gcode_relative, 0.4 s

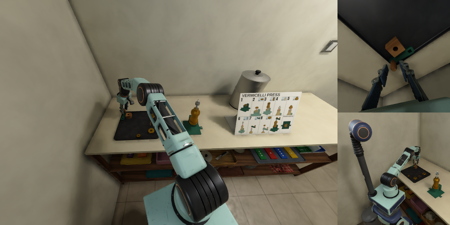R 767 194 853, 23 24 -94, -72 70 0, 40. Base. Head -22 45. Camera -4 105 1498, 66 -27 -71, -38 -93 0

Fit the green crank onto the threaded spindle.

G91 G1 X0.2 Y0.1 Z-4.4
